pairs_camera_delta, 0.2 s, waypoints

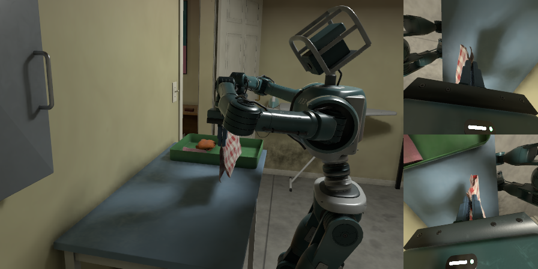R 145 -28 1492, -3 97 24, 96 9 -25, 7. L 74 31 1253, -4 97 26, -96 -10 24, 4. Base. Camera 561, 2 -97 -25

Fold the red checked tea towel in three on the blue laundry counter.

R: position x=+0 y=-13 z=-3 rotation rx=-0.1 ry=-0.7 rz=-0.9 grip=-1 | L: position x=+3 y=-12 z=-4 rotation rx=-0.5 ry=-0.2 rz=-0.6 grip=+3
